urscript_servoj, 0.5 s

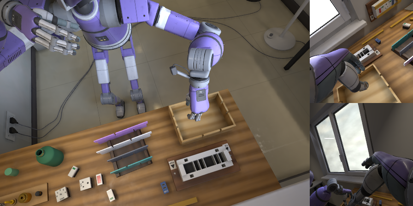R joints 124 36 -34 128 -102 71 -90, 383 35 548, 1 85 -53, 89 23 39, 96, tips 15 -12 123, 21 106 124, 4 106 125, -13 107 122. L joints 71 65 -14 112 67 -97 34, 488 350 212, -17 -9 -98, -98 -10 18, 32, tips 15 -24 124, 24 -70 125, 7 -70 125, -10 -40 66. Torso joints 342. Base. Camera 777 210 896, -44 1 -90, 12 99 -4
servoj([2.1629, 0.6251, -0.5953, 2.2267, -1.7865, 1.2399, -1.5710]) # right
rq_move(0) # right
set_thumb([0.015, -0.012, 0.123]) # right
set_index([0.021, 0.106, 0.124]) # right
set_middle([0.004, 0.106, 0.125]) # right
set_ring([-0.013, 0.107, 0.122]) # right
servoj([1.2331, 1.1392, -0.2481, 1.9537, 1.1750, -1.6942, 0.5895]) # left
rq_move(171) # left
set_thumb([0.015, -0.024, 0.124]) # left
set_index([0.024, -0.070, 0.125]) # left
set_middle([0.007, -0.070, 0.125]) # left
set_ring([-0.010, -0.040, 0.066]) # left
set_torso([0.342])
set_base([0.000, 0.000, 0.0000])

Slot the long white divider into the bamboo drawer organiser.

servoj([2.1651, 0.6234, -0.5931, 2.2247, -1.7855, 1.2399, -1.5639]) # right
servoj([1.4217, 0.9891, -0.5348, 1.7401, 1.4586, -1.6793, -0.2046]) # left
rq_move(172) # left
set_thumb([0.015, -0.025, 0.123]) # left
set_torso([0.341])
